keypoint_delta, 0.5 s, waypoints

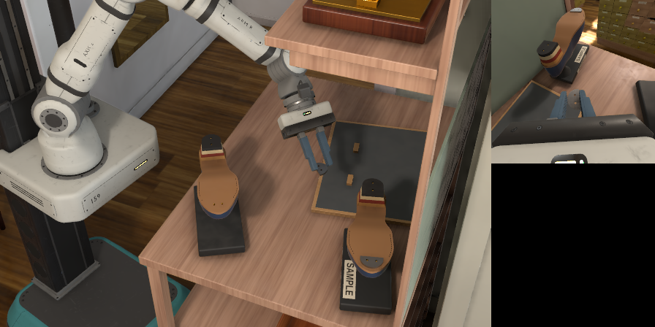R 130 939 1106, 29 66 -69, -94 9 -32, 23. Camera 1073, -2 65 76, 100 3 0

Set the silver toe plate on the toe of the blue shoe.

R497474459382507473426505512
